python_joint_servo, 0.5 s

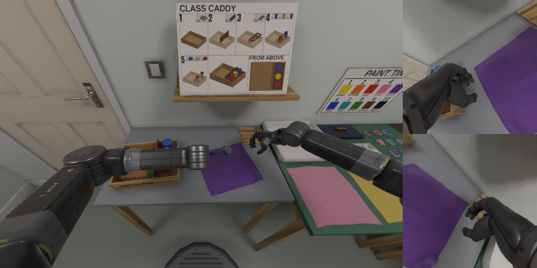R joints 67 59 -78 96 64 -45 24, 536 -271 78, 0 4 -100, 94 34 1, 27, tips 15 26 124, 24 68 126, 6 68 125, -10 40 66, -22 40 59. L joints 69 19 -88 107 31 -96 100, 453 10 78, 2 -5 -100, -97 -24 0, 27, tips 15 -26 124, 23 -68 125, 6 -68 125, -10 -41 66, -22 -39 59. Torso joints 296. Base. Head 0 42. Camera 95 -2 611, 72 0 -70, 0 -100 0
right.servo_j([1.177, 1.024, -1.370, 1.678, 1.119, -0.794, 0.415])
right.gripper.move(0.027)
right.move_thumb(0.015, 0.026, 0.124)
right.move_index(0.024, 0.068, 0.126)
right.move_middle(0.006, 0.068, 0.125)
right.move_ring(-0.010, 0.040, 0.066)
right.move_little(-0.022, 0.040, 0.059)
left.servo_j([1.209, 0.333, -1.532, 1.873, 0.533, -1.670, 1.747])
left.gripper.move(0.027)
left.move_thumb(0.015, -0.026, 0.124)
left.move_index(0.023, -0.068, 0.125)
left.move_middle(0.006, -0.068, 0.125)
left.move_ring(-0.010, -0.041, 0.066)
left.move_little(-0.022, -0.039, 0.059)
torso.move(0.296)
base.move(0.000, 0.000, 0.000)
head.move(-0.001, 0.732)

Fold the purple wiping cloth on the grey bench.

right.servo_j([1.105, 0.982, -1.384, 1.706, 0.930, -0.790, 0.582])
right.gripper.move(0.028)
right.move_middle(0.006, 0.069, 0.125)
left.servo_j([1.161, 0.233, -1.565, 1.742, 0.489, -1.666, 1.768])
left.move_thumb(0.015, -0.025, 0.124)
left.move_little(-0.021, -0.039, 0.059)
